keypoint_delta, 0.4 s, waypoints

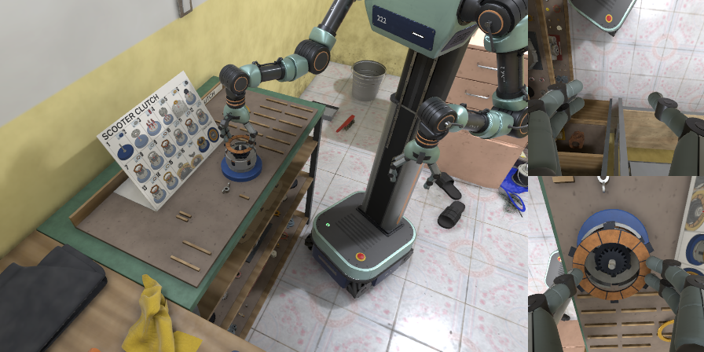R -96 800 966, -1 100 0, -90 0 44, 75, tips 0 -49 145, 12 43 147, -12 43 147. L 427 781 751, -1 100 0, 91 1 -42, 78, tips 0 48 145, 12 -47 147, -12 -47 147. Base. Camera 940, -1 71 70, 100 1 0

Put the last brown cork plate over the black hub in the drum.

R500528500487500506513501493t500513499i500490499m500490499 L500500500504500498496500502t500500500i500499500m500499500 B500500500
